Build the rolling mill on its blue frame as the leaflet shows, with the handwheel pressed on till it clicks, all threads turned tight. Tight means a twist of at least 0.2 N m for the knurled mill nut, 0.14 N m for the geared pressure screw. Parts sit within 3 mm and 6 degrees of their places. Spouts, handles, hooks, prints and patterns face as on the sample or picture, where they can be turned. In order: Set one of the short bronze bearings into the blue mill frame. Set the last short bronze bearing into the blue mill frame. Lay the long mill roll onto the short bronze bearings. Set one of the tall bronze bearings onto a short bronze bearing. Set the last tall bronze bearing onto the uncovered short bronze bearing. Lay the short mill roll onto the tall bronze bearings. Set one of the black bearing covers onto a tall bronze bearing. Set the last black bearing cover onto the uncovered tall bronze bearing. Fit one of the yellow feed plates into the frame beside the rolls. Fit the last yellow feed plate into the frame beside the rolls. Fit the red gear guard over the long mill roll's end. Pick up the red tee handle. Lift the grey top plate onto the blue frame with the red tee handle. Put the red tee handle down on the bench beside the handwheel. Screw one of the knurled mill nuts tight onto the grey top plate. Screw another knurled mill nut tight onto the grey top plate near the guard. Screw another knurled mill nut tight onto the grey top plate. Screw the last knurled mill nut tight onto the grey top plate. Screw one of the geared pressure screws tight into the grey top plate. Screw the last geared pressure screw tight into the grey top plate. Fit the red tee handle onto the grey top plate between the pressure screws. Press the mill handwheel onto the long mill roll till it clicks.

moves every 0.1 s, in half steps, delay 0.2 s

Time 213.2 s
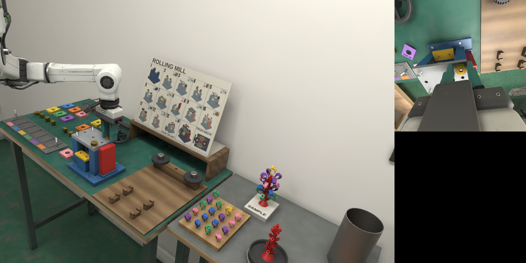C527 R435646507500600500586500449033e352593510

R500498500501394498500e498492503
R500500500501394498500e499504497
R500498500500394500500e500500500
R500500500500394500500e500508496
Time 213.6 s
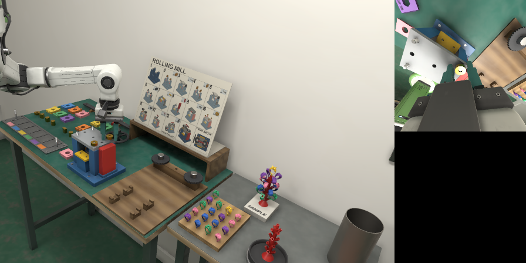C527 R435647507500600501594500535033e353597508

R498500499500402500500
R498500499501438498500
hold
R500498500500496500500
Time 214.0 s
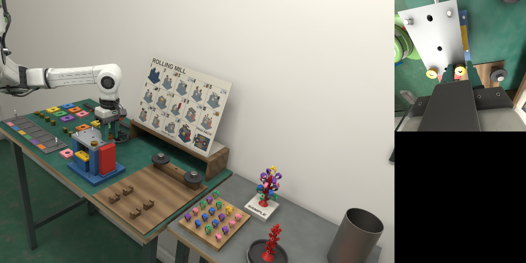C527 R435647507499600500552500585033e353599507

R501500498499500502467
hold
R500500500
hold
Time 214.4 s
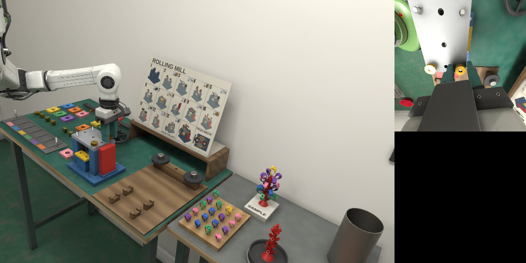C527 R435647507499600500543500590033e354601506

hold
hold
R500498500500508500500
R500498500500546500500e496476514
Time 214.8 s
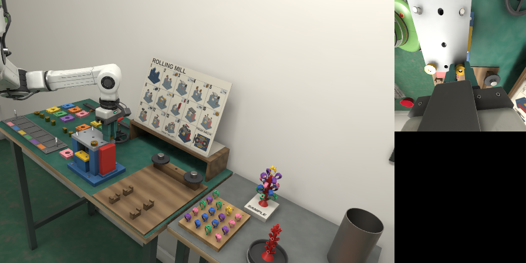C527 R435647507499600500543500590022e354601506

R500498500500588500500
R500498500500608500500e494452525
R500498500500614500500
R500498500500614500500
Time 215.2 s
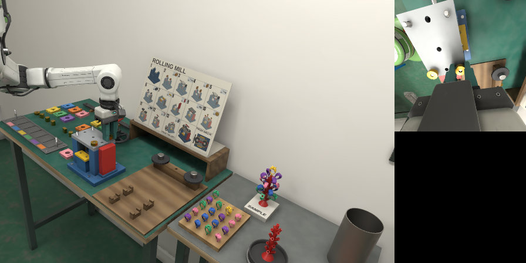C527 R435647507499600500570500571022e353596508

R500498500500614500500e499454521
R500498500499612502500
R498498499499612502500
R498498499499614502500e507458516
